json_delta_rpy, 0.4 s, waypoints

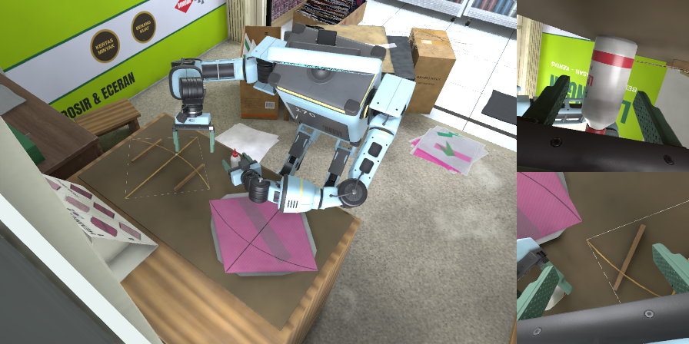R 543 -269 183, 35 20 -91, 51 -86 1, 110. L 427 -187 66, -50 -84 -21, 86 -51 0, 75. Base. Camera 1151 362 1034, -56 -34 -75, -53 85 1

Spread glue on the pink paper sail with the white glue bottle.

{"right": {"position": {"x": 0.0, "y": -0.1, "z": -0.1}}, "left": {"position": {"x": 0.0, "y": 0.0, "z": 0.2}, "rotation": {"roll": 0.0, "pitch": -0.1, "yaw": 0.1}, "grip": 0.34}, "base": {"forward": 0.1, "left": -0.1, "turn_left": 0.0}}
